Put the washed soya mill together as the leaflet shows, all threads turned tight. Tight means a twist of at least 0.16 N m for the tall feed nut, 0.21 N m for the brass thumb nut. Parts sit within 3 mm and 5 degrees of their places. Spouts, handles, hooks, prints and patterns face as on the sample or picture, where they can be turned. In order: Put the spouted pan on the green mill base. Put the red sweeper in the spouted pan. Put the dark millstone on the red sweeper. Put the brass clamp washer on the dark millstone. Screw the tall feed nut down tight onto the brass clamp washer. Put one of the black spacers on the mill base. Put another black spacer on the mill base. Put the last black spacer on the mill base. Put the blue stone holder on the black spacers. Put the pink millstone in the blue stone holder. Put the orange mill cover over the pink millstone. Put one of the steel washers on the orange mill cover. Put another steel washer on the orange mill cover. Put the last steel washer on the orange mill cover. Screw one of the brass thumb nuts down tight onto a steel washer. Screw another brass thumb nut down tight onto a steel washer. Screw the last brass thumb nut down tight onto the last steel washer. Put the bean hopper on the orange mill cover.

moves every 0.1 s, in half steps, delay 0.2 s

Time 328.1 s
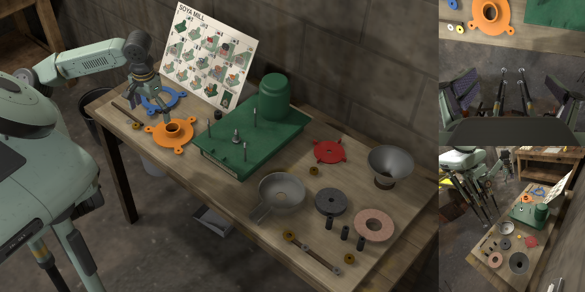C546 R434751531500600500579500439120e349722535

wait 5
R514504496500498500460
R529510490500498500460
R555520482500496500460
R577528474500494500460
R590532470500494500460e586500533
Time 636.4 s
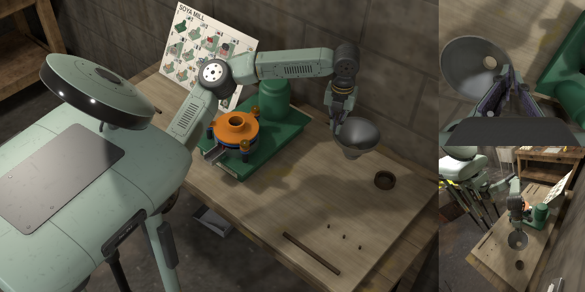C546 R571760524500600503409499542006e484721534

R414468541502536501500
R417468541500536503500
R415468543500538503500
R417470541502538501500
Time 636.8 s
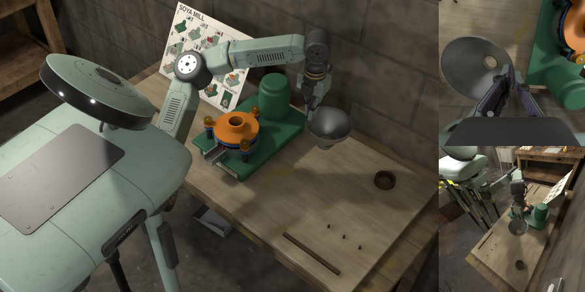C546 R553753533500600504425498566006e467718541

R414468541503538500500
R417468541501536498500
R418470542501536498500
R417472541501536498500e421506504
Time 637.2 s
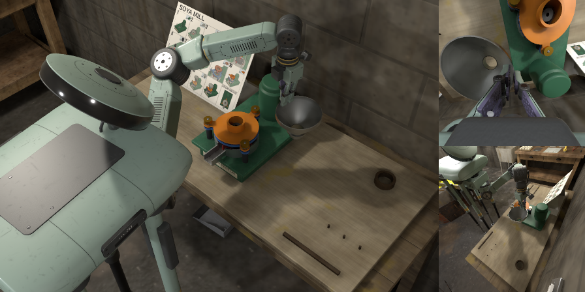C546 R534746542501600506447495585006e449718545

R418472540503536500500
R418472540504536498500
R419474541504534498500
R427482537503530502500e442514495
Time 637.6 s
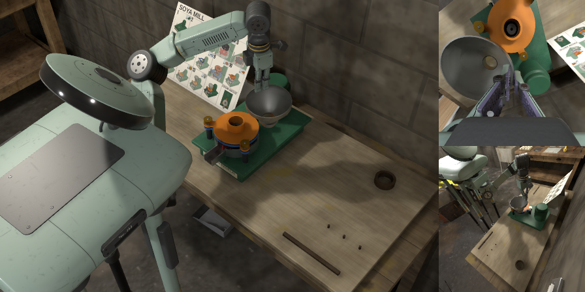C546 R516740551504600507472494596006e433719546

R446506526502524507500e458510495
R465528518501516508500e471510498
R484536510499506507500e479500494
R493534502498502506500e486486489
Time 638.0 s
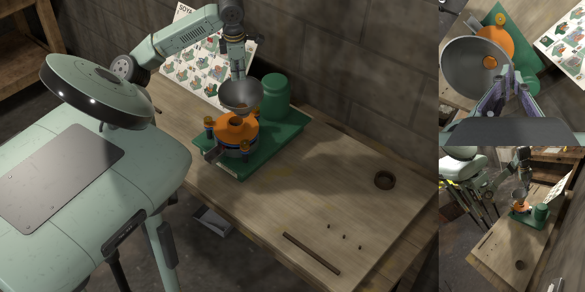C546 R500737558505599509495491599006e420723545

R498518499e492488491
R500504500499500502500
hold
hold
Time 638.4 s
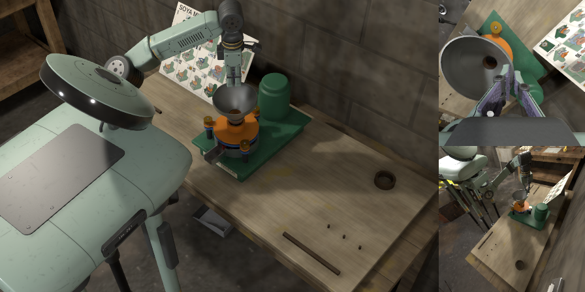C546 R498744560501600509499491600006e416722544

R501500498
R501504498497500500500
R501508498494498501500
R501508496
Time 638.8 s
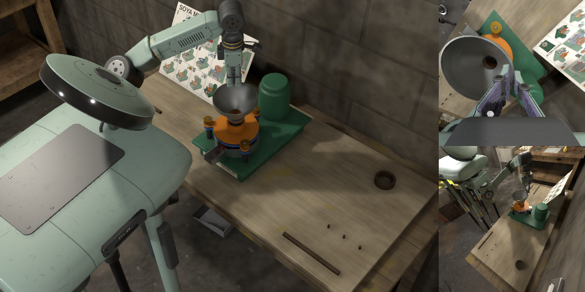C546 R498744560500600509499491600006e417722544

R501506493497500500500
R500506497497502500500
R500508503494500501500
R499508507492500501500
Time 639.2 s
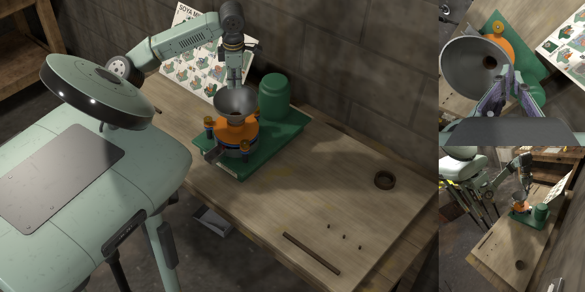C546 R498746559500600506498494600006e417722544

R499508507492500501500
R499508507493500499500
R499506507493500499500
R499506507493500499500
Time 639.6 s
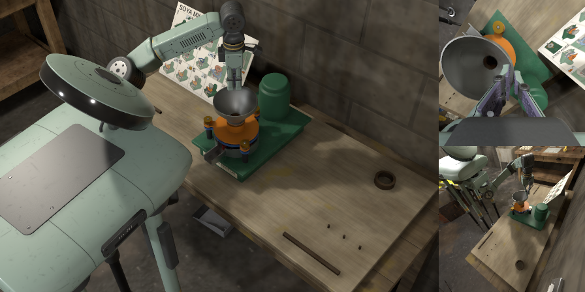C546 R498748560499600501499499600006e417724545

R499508504
R499510502
R500510500
R500508500
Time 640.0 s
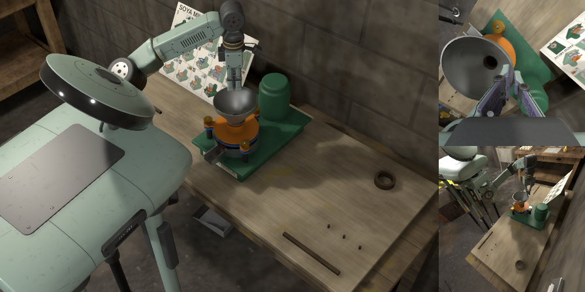C546 R498750561500600497499503600006e418726546

R500504500
hold
hold
R501502498500500500516
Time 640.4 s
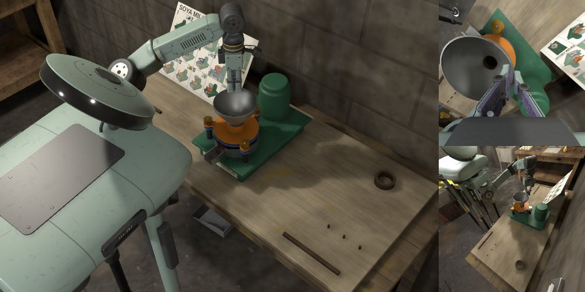C546 R498751561500600497499503600006e417727547

hold
R500500500
hold
hold
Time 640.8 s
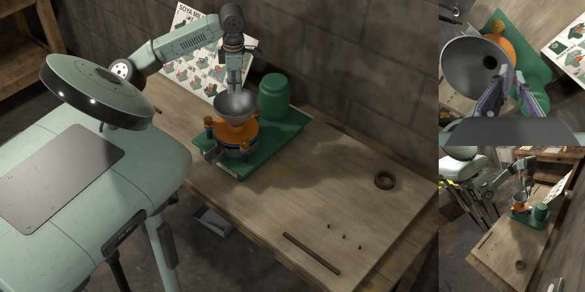C546 R498752561500600497499503600016e417727547

hold
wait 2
R500484500
R500470503
R500462513502500497500
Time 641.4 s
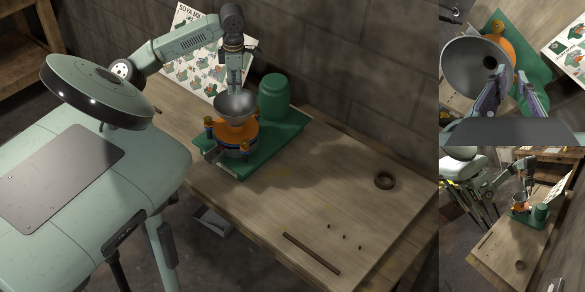C546 R498751561500600497499503600022e417727547

R499462530502500494528
R500472558502500494500
R500486577502500497500
R501494567
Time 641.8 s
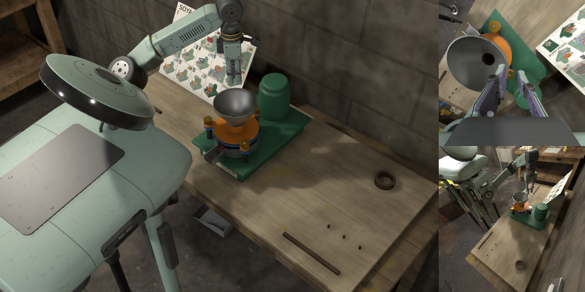C546 R498743566503600498499502600023e419724546

R499496543503500500500
R500498520
R499500507
hold
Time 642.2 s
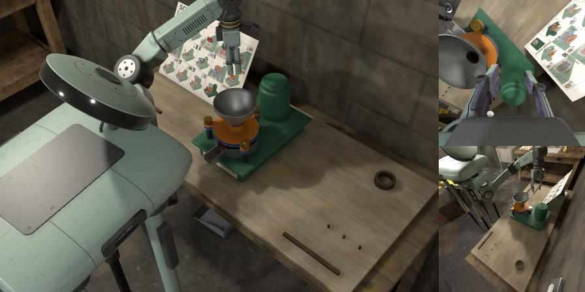C546 R498741579504600499499501600050e423724547

hold
hold
hold
hold
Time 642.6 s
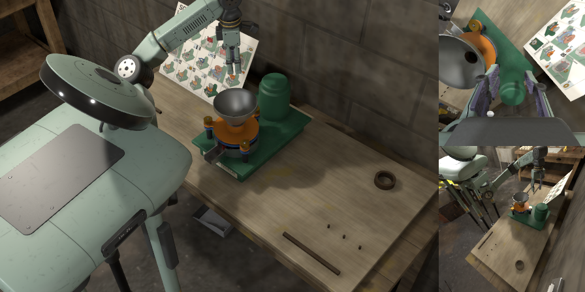C546 R498741579504600500499501600050e423724547

hold
hold
hold
hold
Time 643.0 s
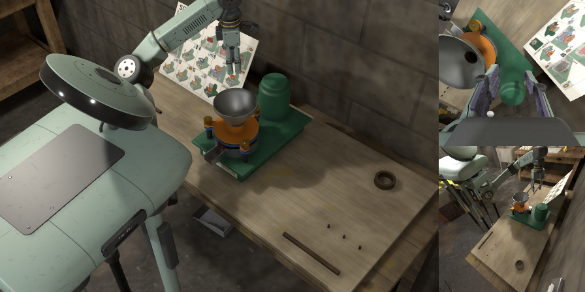C546 R498741579504600500499500600050e423724547

done
